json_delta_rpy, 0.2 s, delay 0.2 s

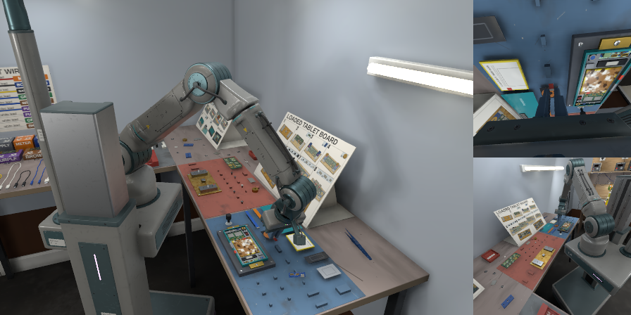R -39 -466 41, 41 23 -88, -48 88 1, 7. Base. Camera -817 -456 636, 90 12 -41, 12 -99 0

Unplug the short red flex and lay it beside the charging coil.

{"arm": {"position": {"x": 0.2, "y": -0.4, "z": -0.5}, "grip": 0.05}}
